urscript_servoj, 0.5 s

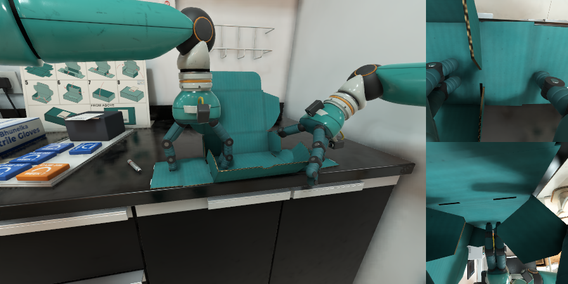R joints 61 52 -41 68 116 -79 -168, 535 -173 21, -9 75 -65, -99 -10 3, 126, tips 0 -100 128, 12 92 138, -12 99 132. L joints 87 24 -61 70 75 -94 -23, 527 5 17, 0 -1 -100, -12 99 -1, 89, tips 0 54 145, 12 -52 146, -12 -52 146. Torso joints 470. Base. Head -3 20. Camera 200 -5 182, 94 -5 -34, -6 -100 0
servoj([1.0627, 0.9055, -0.7205, 1.1950, 2.0191, -1.3867, -2.9317]) # right
rq_move(0) # right
set_thumb([0.000, -0.100, 0.128]) # right
set_index([0.012, 0.092, 0.138]) # right
set_middle([-0.012, 0.099, 0.132]) # right
servoj([1.5104, 0.4239, -1.0684, 1.2255, 1.3140, -1.6453, -0.3978]) # left
rq_move(75) # left
set_thumb([0.000, 0.054, 0.145]) # left
set_index([0.012, -0.052, 0.146]) # left
set_middle([-0.012, -0.052, 0.146]) # left
set_torso([0.470])
set_base([0.000, 0.000, 0.0000])
set_head([-0.0581, 0.3511])

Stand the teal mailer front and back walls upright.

servoj([1.0794, 0.8953, -0.7138, 1.1520, 2.0223, -1.4032, -2.9573]) # right
set_thumb([0.000, -0.091, 0.133]) # right
set_index([0.012, 0.093, 0.135]) # right
set_middle([-0.012, 0.093, 0.135]) # right
servoj([1.5024, 0.4204, -1.0758, 1.2172, 1.3101, -1.6365, -0.4122]) # left
rq_move(106) # left
set_thumb([0.000, 0.050, 0.146]) # left
set_index([0.012, -0.052, 0.147]) # left
set_middle([-0.012, -0.051, 0.147]) # left
set_base([0.000, 0.000, -0.0002])
